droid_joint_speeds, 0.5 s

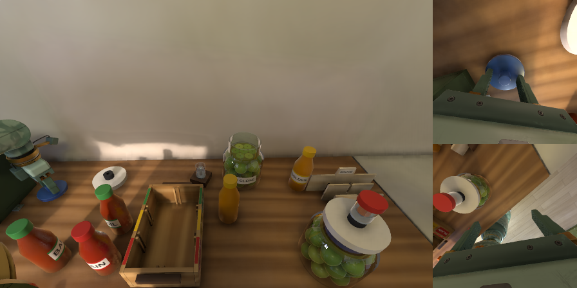R joints 142 51 -116 116 -97 104 -154, 424 -234 278, 0 0 -100, 0 -100 0, 110. L joints 143 105 -140 64 112 -93 -7, 265 737 28, 0 1 -100, 1 -100 -1, 51. Torso joints 277. Base. Head 29 37. Camera 167 42 526, 70 38 -60, 48 -88 0

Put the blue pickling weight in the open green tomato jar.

[0.00, 0.00, 0.00, 0.00, 0.00, 0.00, 0.00, 0.00, -0.01, 0.01, 0.02, 0.01, 0.00, -0.01, 0.01, 1.00, 0.000, 0.000, 0.000, 0.000, 0.00, 0.00]
